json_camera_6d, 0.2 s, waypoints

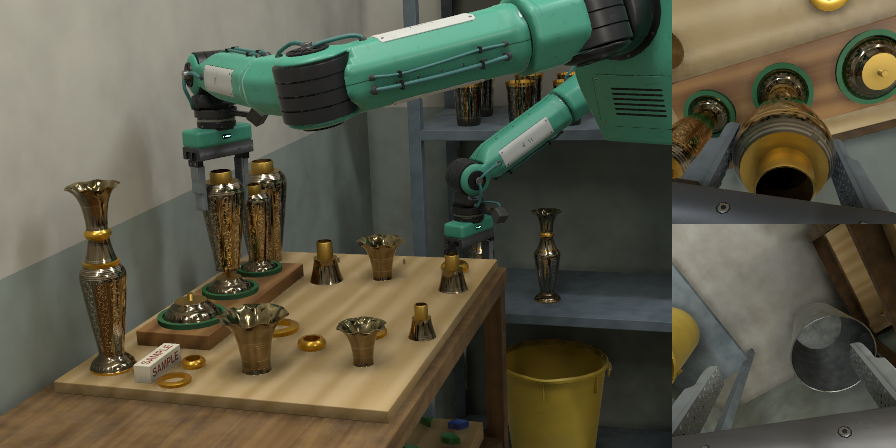R 279 107 2208, 6 97 24, -67 21 -71, 110. L -189 -42 1769, 5 97 24, -72 20 -67, 75. Base. Camera 1394, -6 -97 -24
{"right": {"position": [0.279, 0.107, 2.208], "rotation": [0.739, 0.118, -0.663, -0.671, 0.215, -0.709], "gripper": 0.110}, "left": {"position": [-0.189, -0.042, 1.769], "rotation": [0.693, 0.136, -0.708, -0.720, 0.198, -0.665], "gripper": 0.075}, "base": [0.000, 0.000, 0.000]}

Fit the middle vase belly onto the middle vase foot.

{"right": {"position": [0.279, 0.107, 2.208], "rotation": [0.739, 0.118, -0.663, -0.671, 0.215, -0.709], "gripper": 0.110}, "left": {"position": [-0.189, -0.037, 1.771], "rotation": [0.693, 0.136, -0.709, -0.720, 0.198, -0.665], "gripper": 0.065}, "base": [0.000, 0.000, 0.000]}
